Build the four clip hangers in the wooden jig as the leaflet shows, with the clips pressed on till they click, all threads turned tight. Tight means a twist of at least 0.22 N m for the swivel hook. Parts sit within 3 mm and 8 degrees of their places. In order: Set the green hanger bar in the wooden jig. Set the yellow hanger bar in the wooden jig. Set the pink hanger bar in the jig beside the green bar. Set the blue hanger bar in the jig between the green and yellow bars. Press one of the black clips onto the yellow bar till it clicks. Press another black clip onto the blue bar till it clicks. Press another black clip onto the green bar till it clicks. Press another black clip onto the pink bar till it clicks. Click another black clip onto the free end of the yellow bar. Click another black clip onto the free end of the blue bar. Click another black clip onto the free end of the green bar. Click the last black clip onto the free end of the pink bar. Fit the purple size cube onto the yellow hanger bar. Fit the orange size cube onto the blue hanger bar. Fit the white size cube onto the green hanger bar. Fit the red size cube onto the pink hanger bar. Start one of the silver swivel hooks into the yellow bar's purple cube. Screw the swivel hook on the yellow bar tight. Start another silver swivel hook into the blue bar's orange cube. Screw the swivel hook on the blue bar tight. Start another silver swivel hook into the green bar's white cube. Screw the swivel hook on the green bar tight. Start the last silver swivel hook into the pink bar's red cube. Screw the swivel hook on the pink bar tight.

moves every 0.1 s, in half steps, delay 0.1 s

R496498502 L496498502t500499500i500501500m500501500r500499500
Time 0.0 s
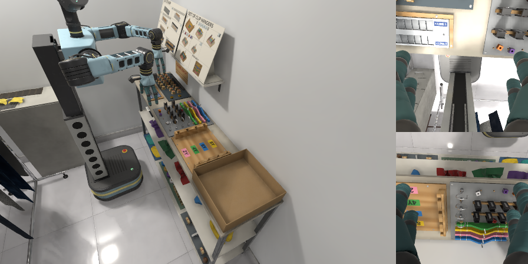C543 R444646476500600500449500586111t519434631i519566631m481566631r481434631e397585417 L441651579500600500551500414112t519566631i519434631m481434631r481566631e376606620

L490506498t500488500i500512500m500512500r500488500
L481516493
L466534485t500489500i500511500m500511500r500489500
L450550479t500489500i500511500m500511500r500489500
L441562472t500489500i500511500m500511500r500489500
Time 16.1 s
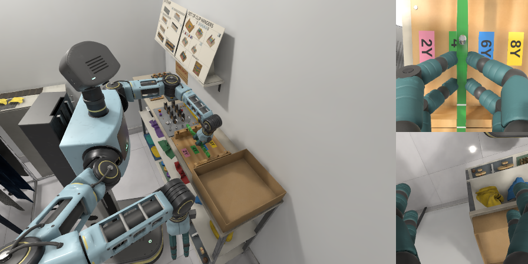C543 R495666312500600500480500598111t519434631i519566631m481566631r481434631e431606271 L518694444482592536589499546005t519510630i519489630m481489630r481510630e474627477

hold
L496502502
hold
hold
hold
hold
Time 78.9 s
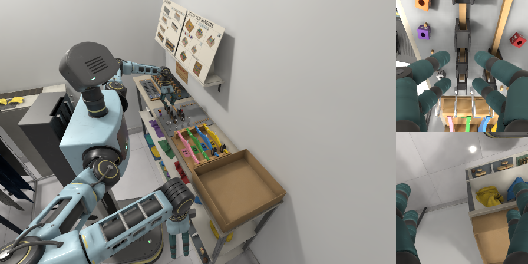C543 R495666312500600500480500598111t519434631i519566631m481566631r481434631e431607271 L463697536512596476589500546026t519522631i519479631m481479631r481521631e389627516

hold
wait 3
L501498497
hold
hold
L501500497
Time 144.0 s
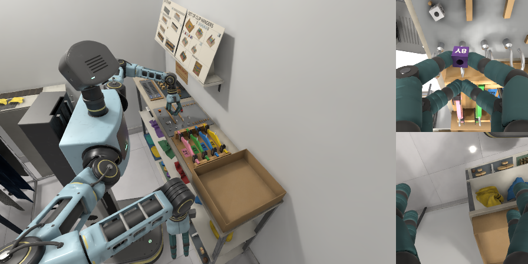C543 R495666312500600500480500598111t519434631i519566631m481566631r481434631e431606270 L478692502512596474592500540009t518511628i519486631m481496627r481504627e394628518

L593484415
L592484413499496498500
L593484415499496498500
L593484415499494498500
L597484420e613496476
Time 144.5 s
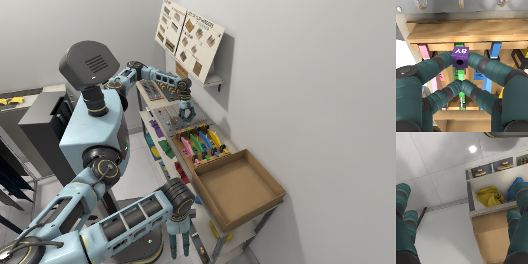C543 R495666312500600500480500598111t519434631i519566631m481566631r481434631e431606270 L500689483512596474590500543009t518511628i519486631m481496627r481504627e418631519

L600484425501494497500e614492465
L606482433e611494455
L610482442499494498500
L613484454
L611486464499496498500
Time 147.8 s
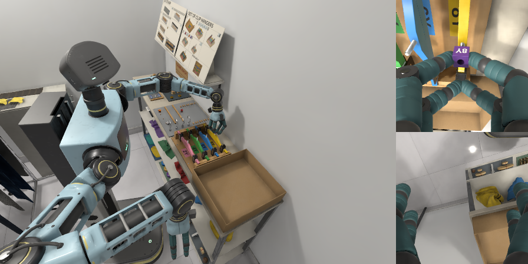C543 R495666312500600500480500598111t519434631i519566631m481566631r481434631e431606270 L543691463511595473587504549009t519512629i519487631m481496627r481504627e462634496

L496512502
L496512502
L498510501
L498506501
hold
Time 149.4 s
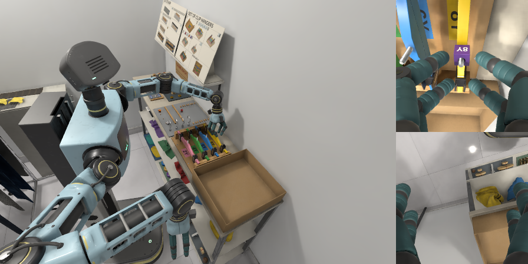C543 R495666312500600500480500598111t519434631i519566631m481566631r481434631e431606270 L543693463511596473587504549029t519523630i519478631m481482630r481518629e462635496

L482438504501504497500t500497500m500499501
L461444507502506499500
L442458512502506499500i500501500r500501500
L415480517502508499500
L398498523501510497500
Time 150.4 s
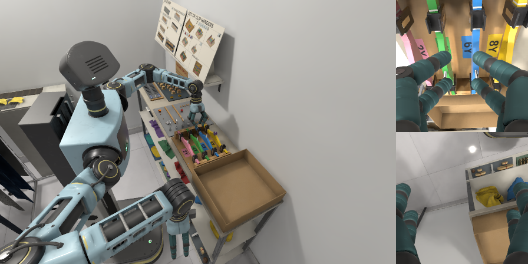C543 R495666312500600500480500598111t519434631i519566631m481566631r481434631e431606270 L512685473513596473592499539023t519519631i519480631m481481631r481520631e436631515

L405522584499510503500
L409522589501510502500
L411522592501512502500
L411522592501512502500
L412520591501512502500
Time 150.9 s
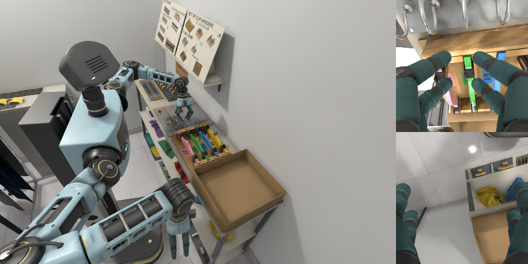C543 R495666312500600500480500598111t519434631i519566631m481566631r481434631e431606270 L491690492510596472595499531023t519519631i519480631m481481631r481520631e412631520

L412520591501510502500
L412520590501510502500
Re500498500 L412520591501510502500e432496487
L413520589501510502500
L413520589500510500500
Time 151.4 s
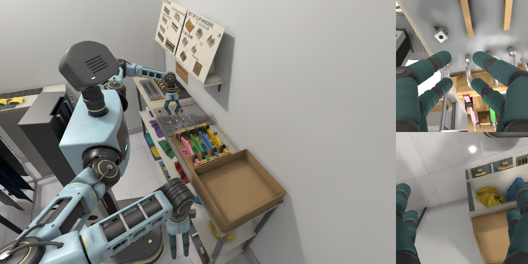C543 R495666312500600500480500598111t519434631i519566631m481566631r481434631e431606270 L471694512507596472597500523023t519519631i519480631m481481631r481520631e394628518

L412520590501510502500
L413522589501512502500
L419524586501512502500
L430534572500510500500
L445540557500508500500
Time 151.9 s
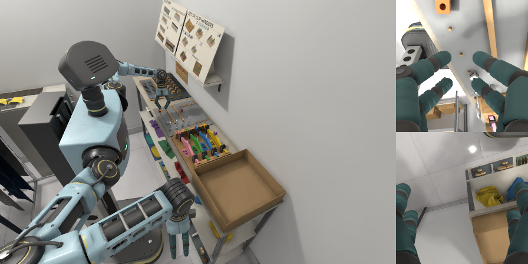C543 R495666312500600500480500598111t519434631i519566631m481566631r481434631e431606270 L451700532504595470599500515023t519519631i519480631m481481631r481520631e384627514

L465542534
L483538517503504501500
L495524504
hold
L499502498
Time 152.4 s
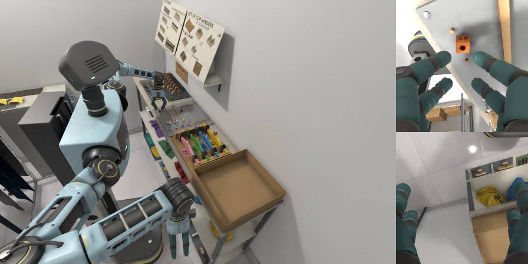C543 R495666312500600500480500598111t519434631i519566631m481566631r481434631e431606270 L445708538503595471599500511023t519519631i519480631m481481631r481520631e385627515

hold
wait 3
L501498497
hold
hold
hold
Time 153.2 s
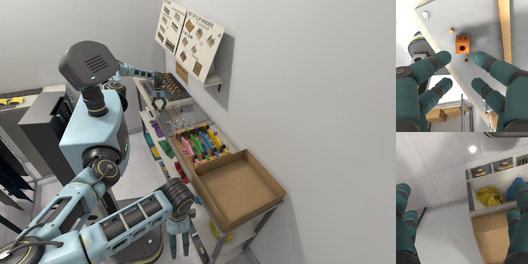C543 R495666312500600500480500598111t519434631i519566631m481566631r481434631e431606270 L446708538503596471599500511023t519519631i519480631m481481631r481520631e385627515

L499510498
L499522498
L499530498
L499528498t500496500i500505500m500505500r500496500
L499520498
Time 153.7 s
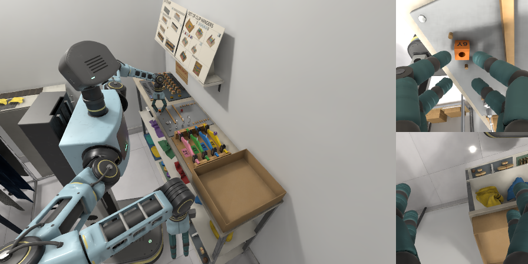C543 R495666312500600500480500598111t519434631i519566631m481566631r481434631e431606270 L446712538503596471599500511023t519519631i519480631m481481631r481520631e386628515

L499512498t500496500
Lt500496500i500505500m500505500r500496500
Lt500501500i500500501r500496500
Lt500500501i500501500m500501500r500498500
Lt500483492i500526486m500524487r500477488
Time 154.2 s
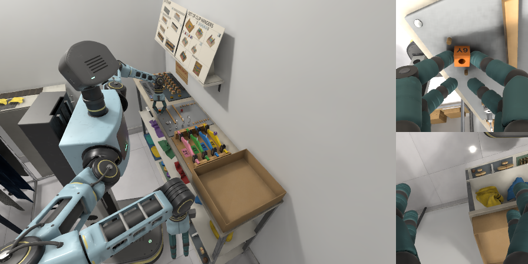C543 R495666312500600500480500598111t519434631i519566631m481566631r481434631e431606270 L446714538503596471599500511016t519516631i519484632m481487631r481514631e387628516

Lt500468480i500544466m500541467r500459468
L499498498t500467477i500545462m500540464r500460465
L499484498500498500500t500469481i500544465m500534471r500466472e490502498
L501466497t500467477i500548456m500537464r500463465e485504496
L508450490500496500500t500465474i500550449m500540458r500460459
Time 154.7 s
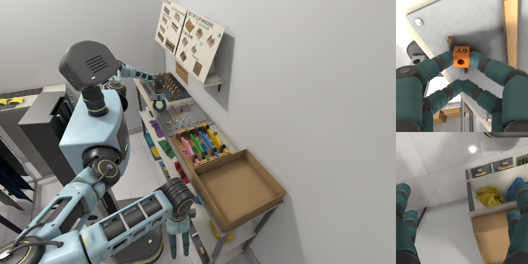C543 R495666312500600500480500598111t519434631i519566631m481566631r481434631e431606270 L446712538503596471599500512009t519512629i519486631m481496627r481505627e386628515

L520442477500494500500t500463472i500551446m500540455r500459456
L535444462500494500500t500462469i500551441m500541451r500458452
L550448446500492500500
L565458430500492500500t500462470
L576464421500490500500
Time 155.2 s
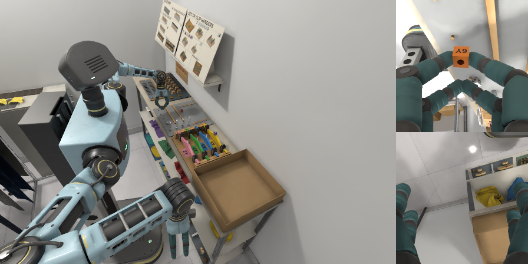C543 R495666312500600500480500598111t519434631i519566631m481566631r481434631e431606270 L453701530505596472599500517009t519511629i519486631m481497627r481505627e384627514

L581470414500490500500
L585472412499488498500
L586476409497488499500
L584476410497488499500
L585476412499490498500
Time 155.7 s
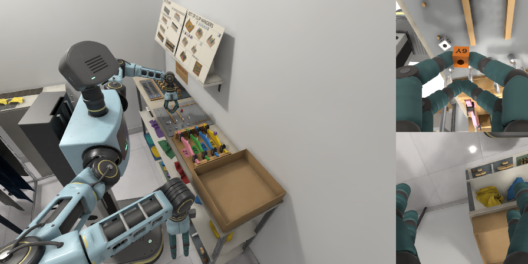C543 R495666312500600500480500598111t519434631i519566631m481566631r481434631e431606270 L473695511507596472597500525009t519512629i519486631m481497627r481505627e393628517

L585476412499490498500
L585476412499490498500
L584474410499488498500
L584474410499488498500e591504497
L584474410499488498500e600498491
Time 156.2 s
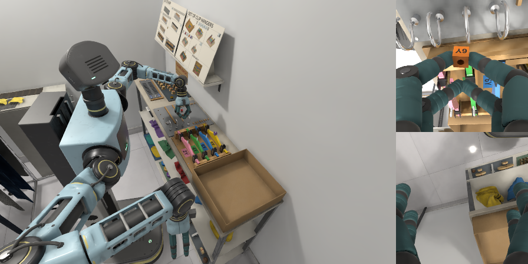C543 R495666312500600500480500598111t519434631i519566631m481566631r481434631e431606270 L493689492509596473594500533009t519512629i519486631m481497627r481505627e410631520

L585476412499488498500
L585476412499490498500
L585474412499490498500
L583476413499490498500
L581478414499488498500
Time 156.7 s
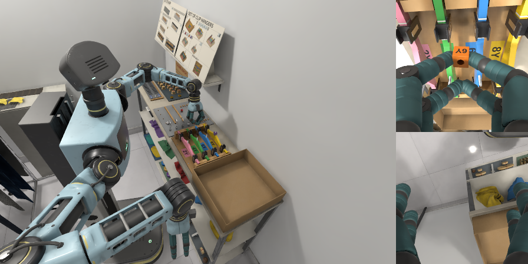C543 R495666312500600500480500598111t519434631i519566631m481566631r481434631e431606270 L515683470512596474591500542009t519512629i519486631m481497627r481505627e438630514

L578484417499488498500
L566498429499490498500t500463471i500551439
L551512448499492498500
L528526469
L510530489
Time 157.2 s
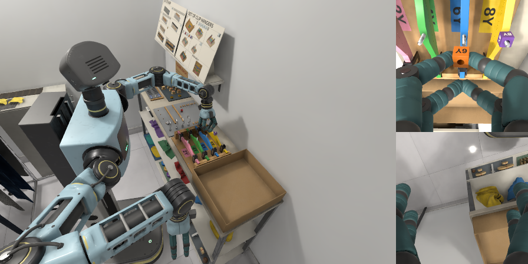C543 R495666312500600500480500598111t519434631i519566631m481566631r481434631e431606270 L529684456513596474588501548009t519512629i519486631m481497627r481505627e453631505

L500524500499498498500
hold
hold
hold
hold
hold
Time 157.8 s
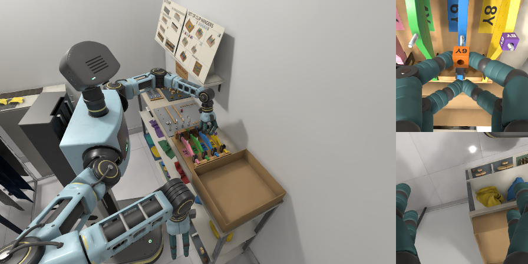C543 R495666312500600500480500598111t519434631i519566631m481566631r481434631e431606270 L530687455514596474587500549009t519512629i519486631m481497627r481505627e453632505

hold
L496498502
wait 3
L498502501501500502500
L499506503500498504500t500463472
L499510503499498507500
L501512502
L500512500
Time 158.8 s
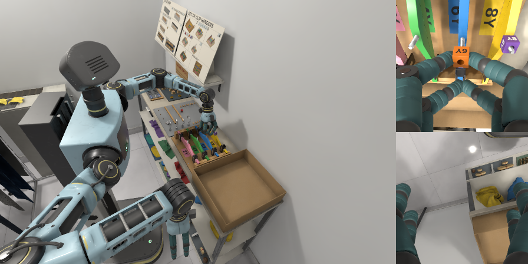C543 R495666312500600500480500598111t519434631i519566631m481566631r481434631e431606270 L529688456512596474587502550009t519512629i519486631m481497627r481505627e454632504

L498512501
L498512501
L496514502
L498514501
L498514501
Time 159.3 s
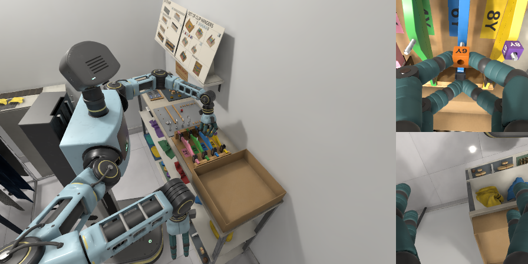C543 R495666312500600500480500598111t519434631i519566631m481566631r481434631e431606270 L530691456511596474587503550009t519512629i519486631m481497627r481505627e455634504

L498512501
L498512501
L497510499
hold
Lt500463473i500551438
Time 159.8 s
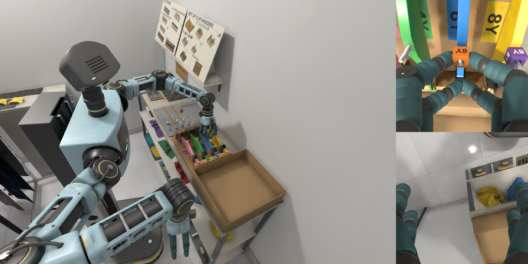C543 R495666312500600500480500598111t519434631i519566631m481566631r481434631e431606270 L530694456511596474587503549009t519512629i519486631m481497627r481505627e455635503

L496500502
hold
hold
L498500501t500475486i500541468m500531474r500469475
L498502501t500495498i500509497m500506497r500494497
Lt500502500i500498500m500498500r500502500
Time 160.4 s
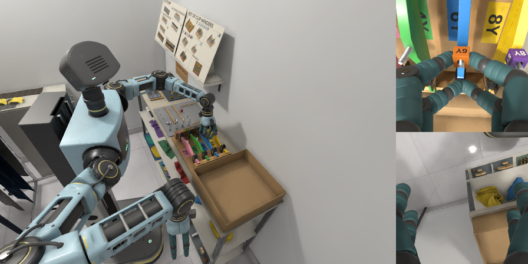C543 R495666312500600500480500598111t519434631i519566631m481566631r481434631e431606270 L530694456511596474587503550009t518512629i519487631m481496627r481505627e455635503

Lt500503500i500496500m500496500r500503500
Lt500507500i500493500m500490501r500508501
L498496501t500509500i500492499m500487502r500511502
L498484501t500507501i500494500m500487503r500511503
L496470502t500500501i500501500m500494502r500506502e499480503
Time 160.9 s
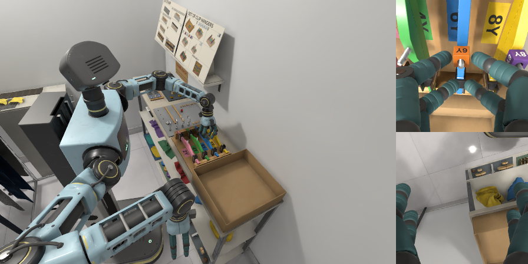C543 R495666312500600500480500598111t519434631i519566631m481566631r481434631e431606270 L530695456511596474587503550024t518519630i519480631m481487628r481513628e455635503

L490462507504510498500m500497502r500503502e497478503
Re503498501 L481464516506522495500
L460476532512544492500e468486526
L437490549515564489500
L416496566520584486500
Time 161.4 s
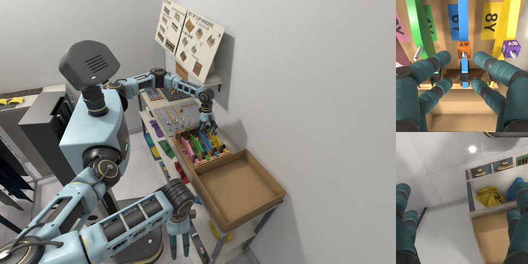C543 R495666312500600500480500598111t519434631i519566631m481566631r481434631e431606271 L526689458511597476592499538023t518520631i519480631m481480631r481519631e452632506

L405502575523596487500
L398504580524602489500
L397506581525606493500
L397506581524606495500
L397506581523606498500
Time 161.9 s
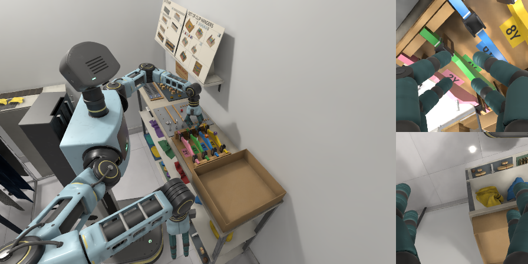C543 R495666312500600500480500598111t519434631i519566631m481566631r481434631e431606271 L504689476506599488591489459023t518520631i519480631m481480631r481519631e429630517

L397506581521606501500
L397506581520608504500
L397508581519608507500
L398510580518606509500
L405518575517600512500
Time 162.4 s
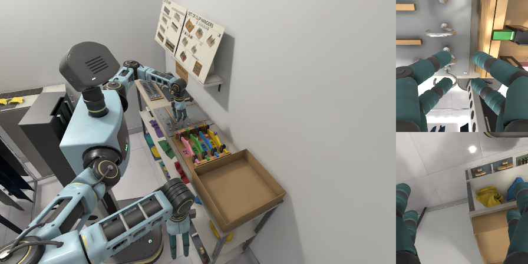C543 R495666312500600500480500598111t519434631i519566631m481566631r481434631e431606271 L480690494501600501530501405023t518520631i519480631m481480631r481519631e406630520

L411528570515594513500
L425538557513586514500
L438548547510576513500
L455556532509568514500
L471560522508560512500
